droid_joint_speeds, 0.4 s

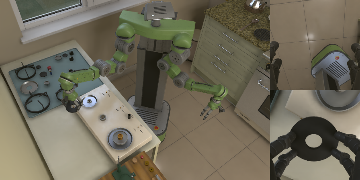R joints 25 33 75 10 104 165 -4, 556 -425 935, 0 0 -100, 11 99 -1, 69, tips 20 -42 147, 18 43 147, -18 40 147, -18 -44 147. L joints 65 -36 86 63 61 -149 128, 228 515 750, -1 0 -100, 66 -75 -1, 126, tips 18 74 147, 18 -74 147, -18 -74 147, -18 74 147. Torso joints 544. Base. Camera 1433 174 2235, -65 -14 -75, -24 97 3

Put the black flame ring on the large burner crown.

[-0.45, 0.15, -0.13, -0.02, 0.00, 0.00, 0.45, 0.57, 0.000, 0.000, 0.000, 0.000, 0.000, 0.000, 0.000, 0.000, 0.000, 0.000, 0.000, 0.000, 0.00, 0.00, 0.00, 0.00, 0.00, 0.00, 0.00, 0.00, 0.000, 0.000, 0.000, 0.000, 0.000, 0.000, 0.000, 0.000, 0.000, 0.000, 0.000, 0.000, 0.000, 0.000, 0.000, 0.000]
